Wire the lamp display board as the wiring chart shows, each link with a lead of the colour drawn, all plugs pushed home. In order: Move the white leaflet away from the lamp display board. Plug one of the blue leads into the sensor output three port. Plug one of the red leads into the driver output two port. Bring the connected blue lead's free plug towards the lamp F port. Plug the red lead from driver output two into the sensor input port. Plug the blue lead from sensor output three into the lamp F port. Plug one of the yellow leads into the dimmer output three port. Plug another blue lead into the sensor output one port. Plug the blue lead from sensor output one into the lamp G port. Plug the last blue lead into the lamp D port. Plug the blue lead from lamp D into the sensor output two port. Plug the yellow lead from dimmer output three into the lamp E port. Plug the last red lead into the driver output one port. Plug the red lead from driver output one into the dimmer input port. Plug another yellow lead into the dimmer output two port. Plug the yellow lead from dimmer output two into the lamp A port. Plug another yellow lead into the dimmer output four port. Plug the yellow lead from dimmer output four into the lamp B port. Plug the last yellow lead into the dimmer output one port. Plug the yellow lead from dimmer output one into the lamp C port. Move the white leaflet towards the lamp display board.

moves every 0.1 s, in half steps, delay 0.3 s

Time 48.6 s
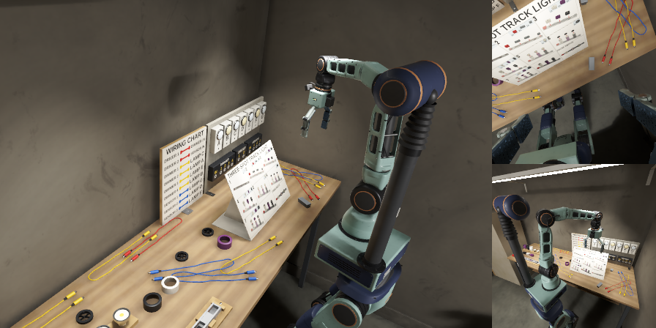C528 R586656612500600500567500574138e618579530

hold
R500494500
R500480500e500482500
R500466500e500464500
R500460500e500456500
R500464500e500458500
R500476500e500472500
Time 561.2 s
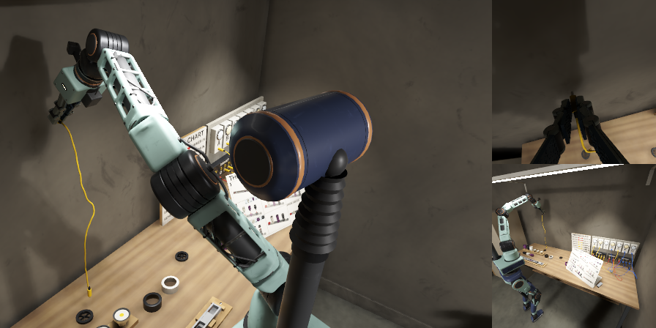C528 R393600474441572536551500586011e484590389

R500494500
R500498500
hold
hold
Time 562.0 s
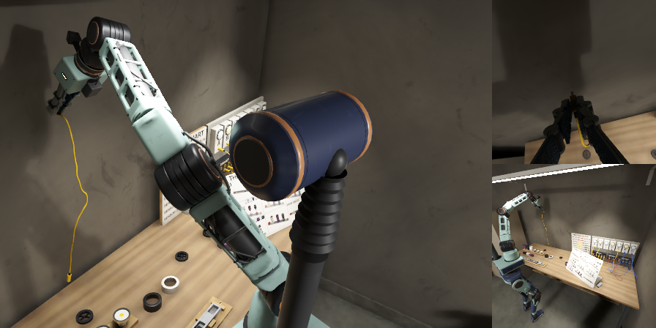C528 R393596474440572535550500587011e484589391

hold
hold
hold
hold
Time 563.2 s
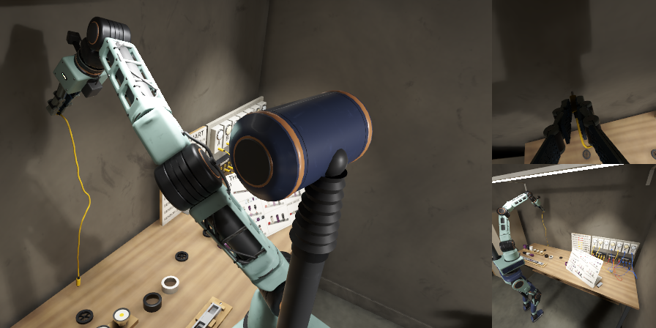C528 R393596474440572535550500587011e484589391

hold
hold
hold
hold
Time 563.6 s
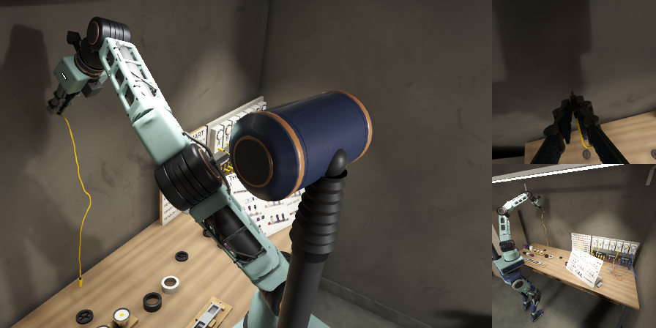C528 R393596474440572535550500587011e484589391

hold
hold
hold
hold
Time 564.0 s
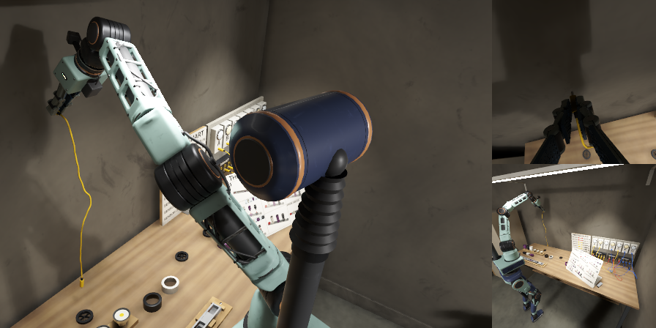C528 R393596474440572535550500587011e484589391

hold
hold
hold
hold
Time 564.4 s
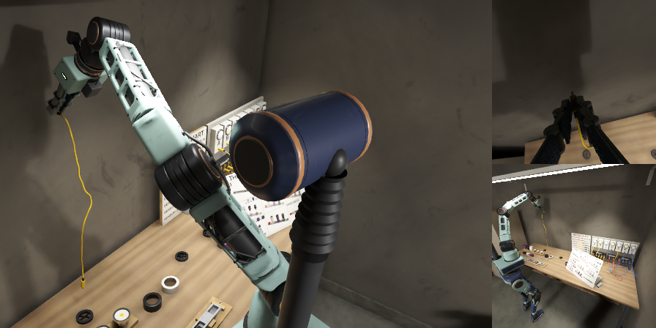C528 R393596474440572535550500587011e484589391

hold
hold
hold
hold
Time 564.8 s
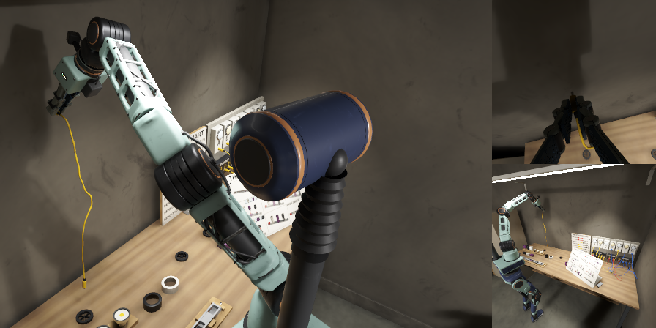C528 R393596474440572535550500587011e484589391

hold
hold
hold
hold
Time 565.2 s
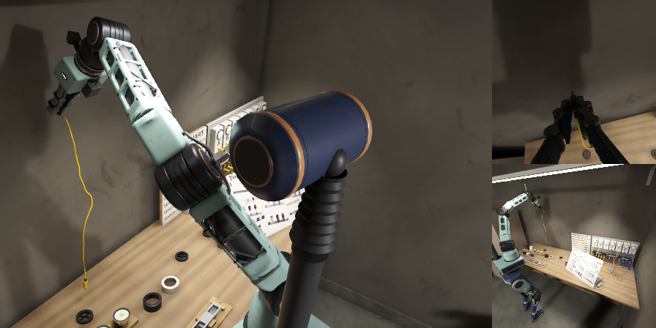C528 R393596474440572535550500587011e484589391

hold
hold
hold
hold
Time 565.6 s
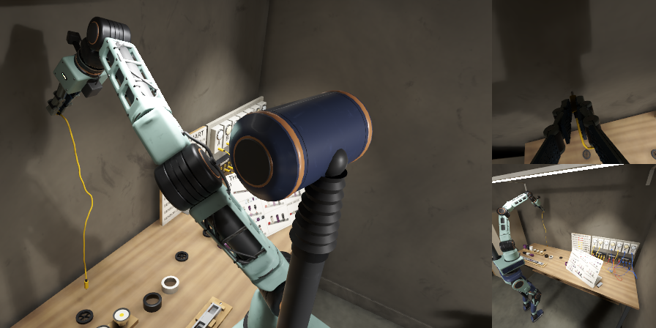C528 R393596474440572535550500587011e484589391

hold
hold
hold
hold
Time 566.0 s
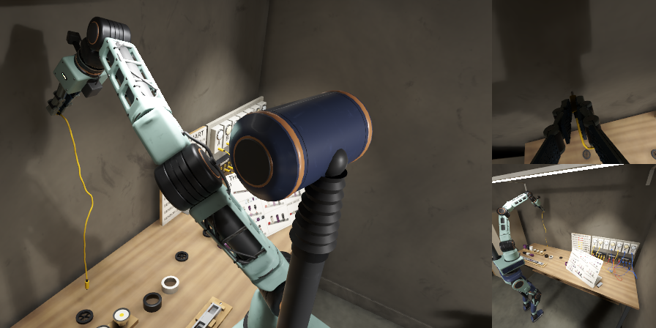C528 R393596474440572535550500587011e484589391

hold
hold
hold
hold
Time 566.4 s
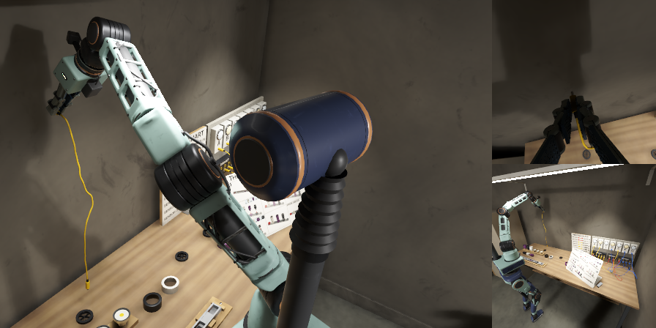C528 R393596474440572535550500587011e484589391

B500498500
B501495500
B501492500
B502488500
B502484500
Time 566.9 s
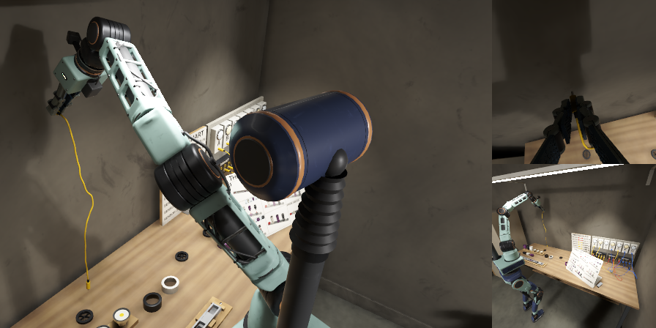C528 R393596474440572535550500587010e484589391

B503481500
B503478500
B504475500
B504472500
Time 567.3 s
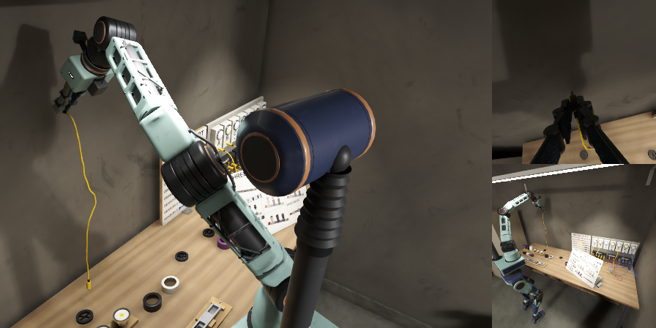C528 R396596478440572535550500587010e487589395

B505470500
B505467500
B505466499
B505464499
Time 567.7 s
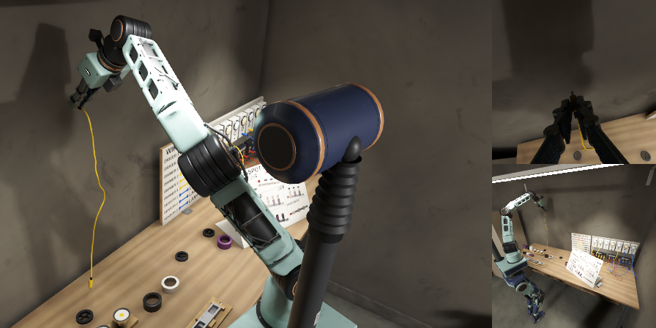C528 R402596488440572535550500587010e493589404

B506463500
B506462500
B506461500
B506461500
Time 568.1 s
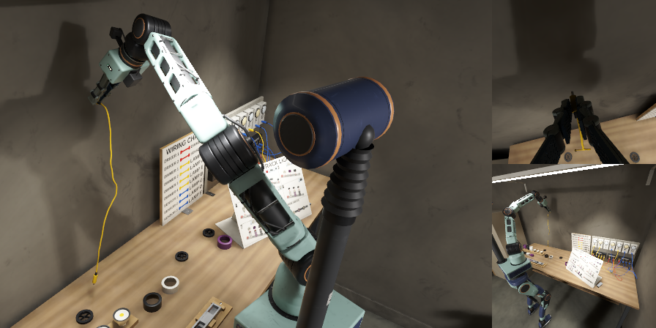C528 R412596502440572535550500586010e504589420

B505462500
B505462500
B505464500
B506465500
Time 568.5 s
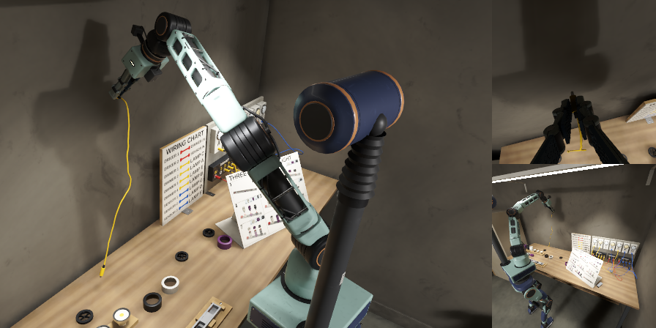C528 R420596515440572535550500586010e511589431

B505466500
B505469500
B504471499
B504473499
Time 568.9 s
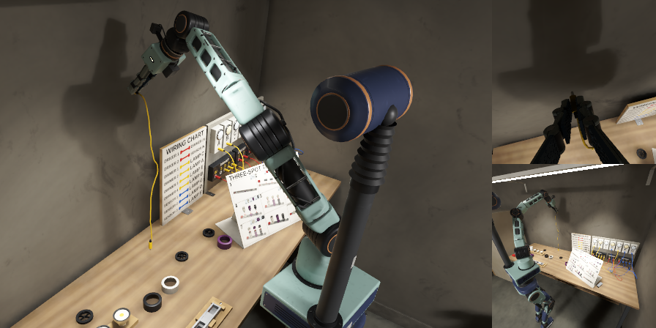C528 R430596530440572535550500586010e522589447

B503477500
B503480500
B503483500
B502486500
